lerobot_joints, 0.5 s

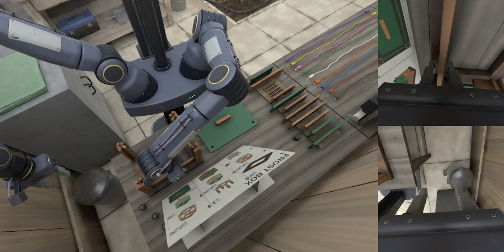R joints 80 21 48 100 -38 59 -26, 340 -500 200, 0 0 -100, 17 -99 0, 56. L joints -20 86 38 67 -67 86 -4, 432 -104 53, -6 34 -94, -99 -17 0, 23. Torso joints 581. Base. Camera 646 -93 777, -46 11 -88, 39 92 -9
{"right_j1.pos": 79.7, "right_j2.pos": 21.3, "right_j3.pos": 48.4, "right_j4.pos": 100.2, "right_j5.pos": -38.4, "right_j6.pos": 58.7, "right_j7.pos": -26.2, "right_grip.pos": 51, "left_j1.pos": -20.5, "left_j2.pos": 86.3, "left_j3.pos": 38.3, "left_j4.pos": 66.7, "left_j5.pos": -66.9, "left_j6.pos": 85.5, "left_j7.pos": -3.8, "left_grip.pos": 21, "t1.pos": 581.2, "forward.pos": 0.0, "left.pos": 0.0, "turn_left.pos": 0.0}

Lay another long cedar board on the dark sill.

{"right_j1.pos": 79.7, "right_j2.pos": 21.3, "right_j3.pos": 48.4, "right_j4.pos": 100.2, "right_j5.pos": -38.4, "right_j6.pos": 58.7, "right_j7.pos": -26.2, "right_grip.pos": 51, "left_j1.pos": -21.1, "left_j2.pos": 82.2, "left_j3.pos": 39.5, "left_j4.pos": 67.7, "left_j5.pos": -64.5, "left_j6.pos": 88.4, "left_j7.pos": -4.4, "left_grip.pos": 21, "t1.pos": 581.3, "forward.pos": -0.2, "left.pos": -0.1, "turn_left.pos": 0.0}
